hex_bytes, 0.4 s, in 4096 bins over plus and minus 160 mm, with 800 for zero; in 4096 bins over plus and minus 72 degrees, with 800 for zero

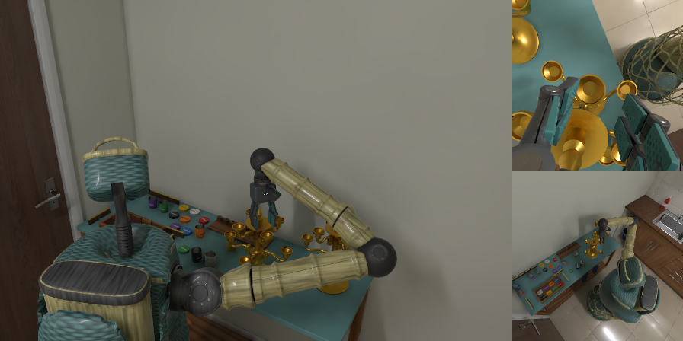R 60 861 1266, 5 99 -14, -94 0 -35, 54. Camera 1174, 2 46 89, 100 -4 0

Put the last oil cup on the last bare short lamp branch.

84AC0E5B880A802803495
